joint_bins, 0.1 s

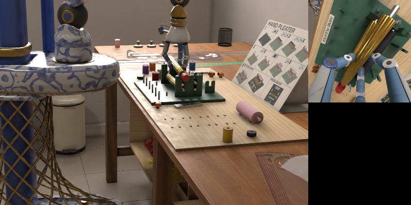R joints 12 22 7 119 1 41 -19, 446 -28 919, -1 6 -100, 98 21 0, 32, tips 0 -19 149, 19 16 150, -22 16 151. Torso joints 535. Base. Camera 325 -1908 1338, 2 96 -29, 100 -2 2

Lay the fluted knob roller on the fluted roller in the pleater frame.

127 129 127 128 127 127 129 29 128 128 128 128 128 128 128 128 128 128 128 128 128
